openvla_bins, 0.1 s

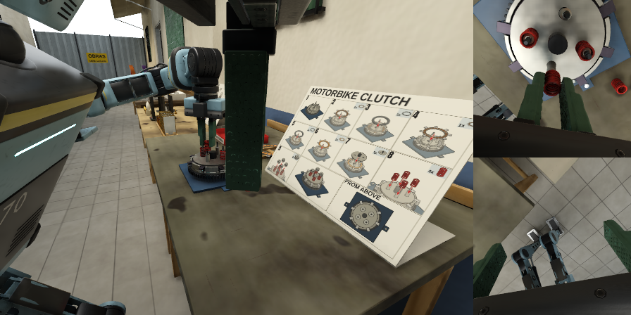R -4 29 76, -1 93 36, -14 36 -92, 110. L -83 -46 637, -2 93 37, 94 14 -32, 18. Base. Camera 307, 1 -93 -36

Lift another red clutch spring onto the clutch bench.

128 128 128 128 128 128 255 136 124 119 128 128 128 17 128 128 128
